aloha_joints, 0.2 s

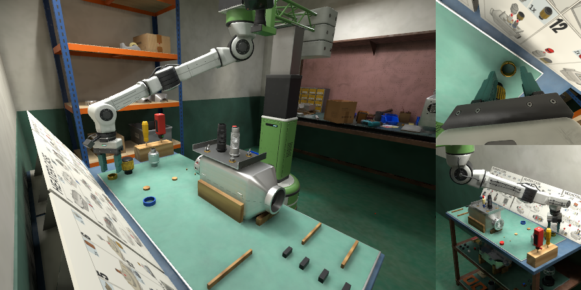R joints 35 68 -98 36 -97 68 -41, 931 -123 52, 0 0 -100, 70 -71 0, 50. Torso joints 507. Base. Camera 1141 735 407, -65 -70 -30, -74 67 2
[0.617, 1.186, -1.705, 0.621, -1.695, 1.186, -0.723, 0.53, 0.507, 0.000, 0.000, 0.000]

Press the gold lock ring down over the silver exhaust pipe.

[0.607, 1.183, -1.706, 0.608, -1.698, 1.178, -0.728, 0.53, 0.507, 0.000, 0.000, 0.000]
